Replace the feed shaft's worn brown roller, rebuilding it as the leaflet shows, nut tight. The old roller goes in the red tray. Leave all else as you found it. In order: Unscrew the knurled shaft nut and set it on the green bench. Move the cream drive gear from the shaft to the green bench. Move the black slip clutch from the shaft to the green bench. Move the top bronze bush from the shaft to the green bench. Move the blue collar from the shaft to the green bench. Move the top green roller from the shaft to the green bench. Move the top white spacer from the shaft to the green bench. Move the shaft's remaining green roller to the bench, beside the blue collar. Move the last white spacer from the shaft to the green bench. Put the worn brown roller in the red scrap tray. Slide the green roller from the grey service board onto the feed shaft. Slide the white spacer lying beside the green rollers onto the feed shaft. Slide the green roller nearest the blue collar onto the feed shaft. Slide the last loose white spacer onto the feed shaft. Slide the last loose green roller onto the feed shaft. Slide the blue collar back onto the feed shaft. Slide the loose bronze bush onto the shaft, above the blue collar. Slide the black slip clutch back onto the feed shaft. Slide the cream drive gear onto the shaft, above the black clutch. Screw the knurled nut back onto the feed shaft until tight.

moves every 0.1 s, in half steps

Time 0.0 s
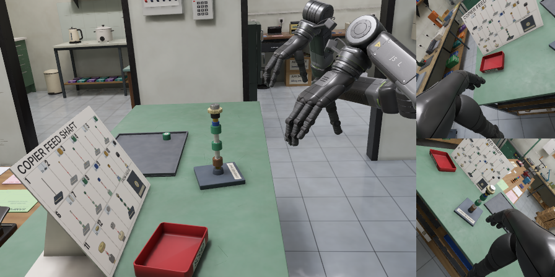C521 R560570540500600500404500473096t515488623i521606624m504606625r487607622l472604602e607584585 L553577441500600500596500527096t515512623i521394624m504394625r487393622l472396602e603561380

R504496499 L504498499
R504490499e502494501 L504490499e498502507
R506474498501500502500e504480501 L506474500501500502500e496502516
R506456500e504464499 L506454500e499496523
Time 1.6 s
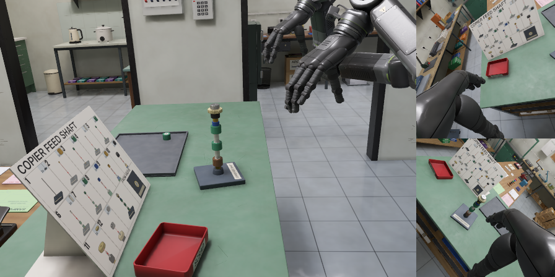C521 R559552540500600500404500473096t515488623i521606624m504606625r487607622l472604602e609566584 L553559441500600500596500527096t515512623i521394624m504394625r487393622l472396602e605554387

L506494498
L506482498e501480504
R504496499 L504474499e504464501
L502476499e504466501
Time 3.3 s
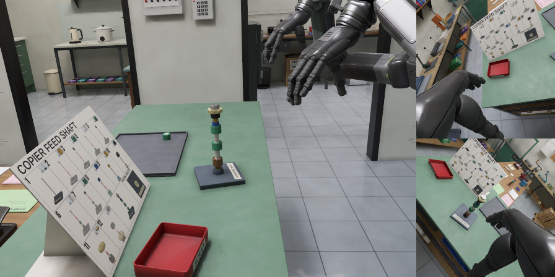C521 R560552540500600500404500473096t515488623i521606624m504606625r487607622l472604602e609566584 L554555441500600500596500527096t515512623i521394624m504394625r487393622l472396602e606549386

B508488492
B514479487
B519471482
B524463477
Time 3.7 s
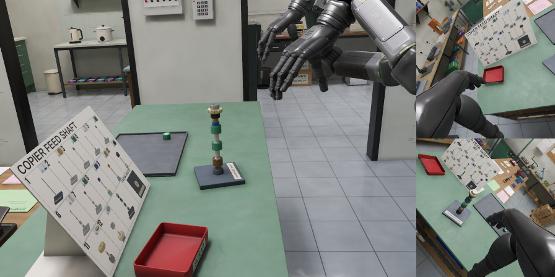C521 R555551552500600500403500478096t515488623i521606624m504606625r487607622l472604602e606566592 L545555454500600500597500522096t515512623i521394624m504394625r487393622l472396602e596549395

B528456472
B531450469
B534446466
L502498499 B536442463
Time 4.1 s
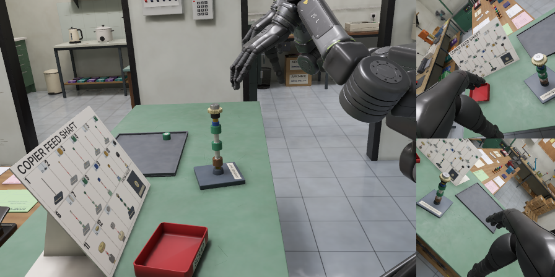C521 R546552577500600500401500485096t515488623i521606624m504606625r487607622l472604602e600566615 L528555479500600500599500514096t515512623i521394624m504394625r487393622l472396602e573549419

B537440462
B537441463
B537442463
B536443464
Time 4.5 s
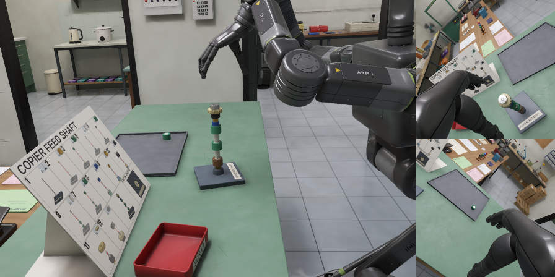C521 R537552616500600500400500498096t515488623i521606624m504606625r487607622l472604602e596566643 L507555521500600500600500502096t515512623i521394624m504394625r487393622l472396602e547549451

B533448467
B530453470
B526459473
B522465478
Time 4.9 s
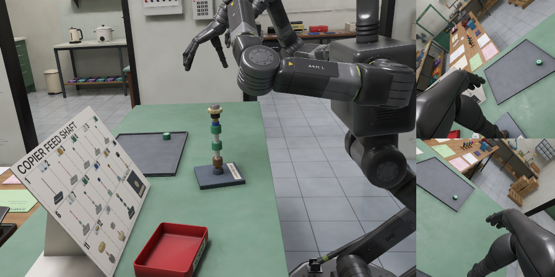C521 R534552643500600500400500506096t515488623i521606624m504606625r487607622l472604602e595566666 L496555551500600500600500493096t515512623i521394624m504394625r487393622l472396602e529549479

B517473483
B512482489
B506491494
hold
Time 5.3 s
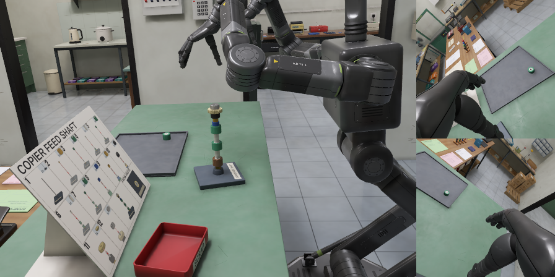C521 R533552653500600500400500509096t515488623i521606624m504606625r487607622l472604602e594566675 L493555562500600500600500491096t515512623i521394624m504394625r487393622l472396602e522549491

hold
hold
hold
hold
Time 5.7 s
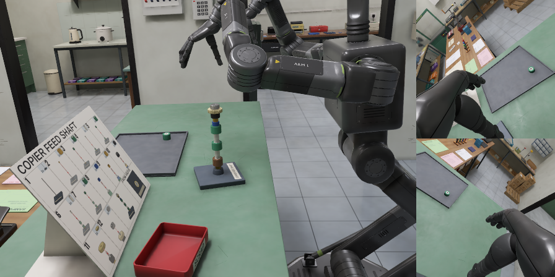C521 R534552652500600500400500509096t515488623i521606624m504606625r487607622l472604602e595566675 L493555561500600500600500491096t515512623i521394624m504394625r487393622l472396602e523549492

hold
hold
hold
R502496496 E503501
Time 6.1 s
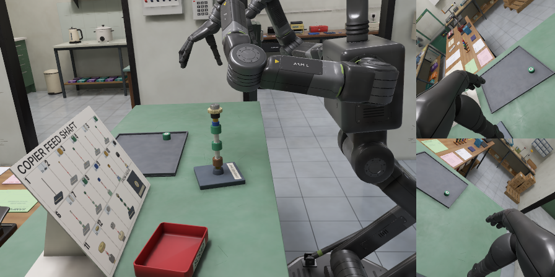C521 R534552652500600500400500509096t515488623i521606624m504606625r487607622l472604602e595566675 L493555561500600500600500491096t515512623i521394624m504394625r487393622l472396602e522549492

L502498499 E520508
E550519
E585533
E613544
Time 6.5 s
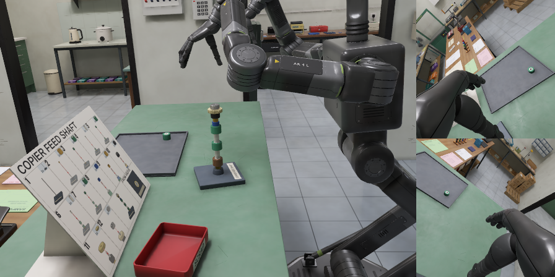C521 R533552652500600500400500509096t515488623i521606624m504606625r487607622l472604602e595566675 L493555562500600500600500491096t515512623i521394624m504394625r487393622l472396602e523549492

E629550
E629551
E613544
E581532
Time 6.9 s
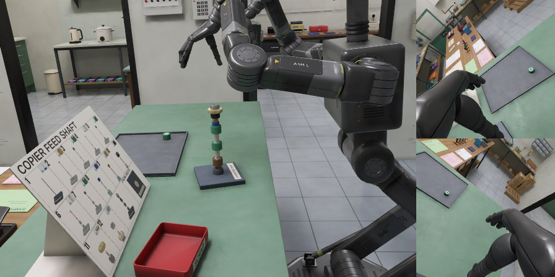C521 R534552652500600500400500509096t515488623i521606624m504606625r487607622l472604602e595566675 L493555562500600500600500491096t515512623i521394624m504394625r487393622l472396602e523549492

hold
hold
hold
hold
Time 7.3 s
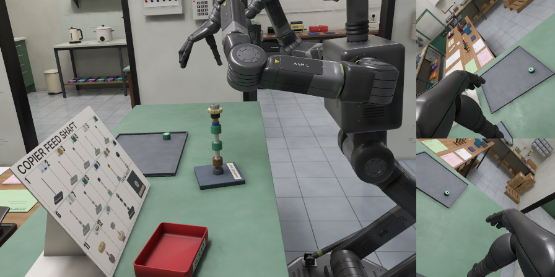C521 R534552652500600500400500509096t515488623i521606624m504606625r487607622l472604602e595566675 L493555562500600500600500491096t515512623i521394624m504394625r487393622l472396602e523549492

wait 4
Li501500500r500507501l500501500
Li502500500m501500500r500533498l502518507
Lm502500500r502561474l505549500
Li502500500r502554453l507562474
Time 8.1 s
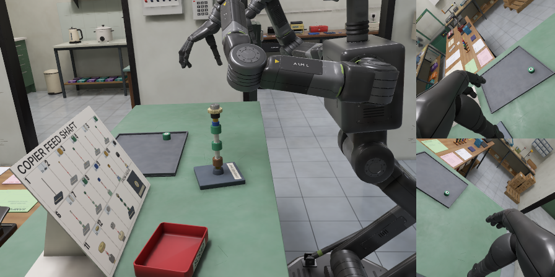C521 R534552652500600500400500509096t515488623i521606624m504606625r487607622l472604602e595566675 L493555562500600500600500491096t515512623i523395624m505394625r486431617l473418609e523549492

Lr504529452l505543454
Lr502507473l503514462
Lr500501492l501500481
Lr500500495l501499493
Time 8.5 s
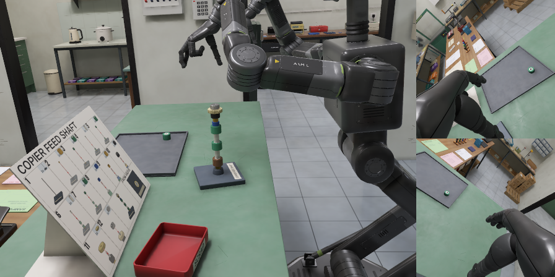C521 R534552652500600500400500509096t515488623i521606624m504606625r487607622l472604602e595566675 L493555562500600500600500491096t515512623i524395624m506394625r490460570l478461563e523549492

hold
R500498492500498500500 Lr500500498
R494496480498494502500e500494500 Lr500500499
R486496467497490504500e500490500
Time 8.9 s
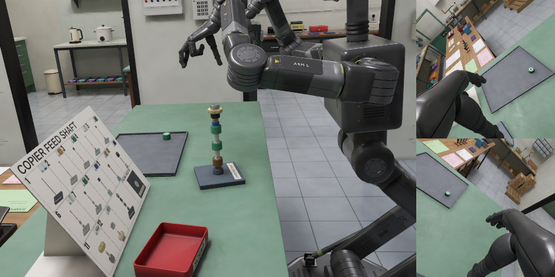C521 R533552651500600499400500508096t515488623i521606624m504606625r487607622l472604602e594566675 L493555562500600500600500491096t515512623i524395624m506394625r490460567l479461560e523549492

R482496454495486503500e498486500
R479498439493482503500e496482499
R477498426491480504500e496480499
R477500418489478504500e496478499
